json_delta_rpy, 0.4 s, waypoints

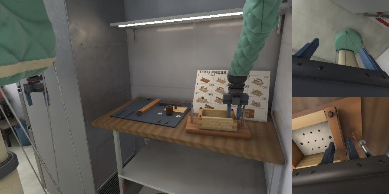R 524 -811 880, 0 0 -100, -5 -100 0, 32. L 366 228 965, 0 0 -100, 0 -100 0, 110. Base. Camera -425 -631 1265, 92 27 -28, 26 -96 -5

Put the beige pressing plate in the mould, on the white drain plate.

{"right": {"position": {"x": 0.8, "y": 0.0, "z": 21.9}, "rotation": {"roll": 0.0, "pitch": 0.2, "yaw": 0.0}}, "left": {"position": {"x": -0.2, "y": 0.1, "z": 0.3}, "rotation": {"roll": -0.1, "pitch": -0.1, "yaw": 0.0}}, "base": {"forward": -0.2, "left": 0.1, "turn_left": 0.0}}
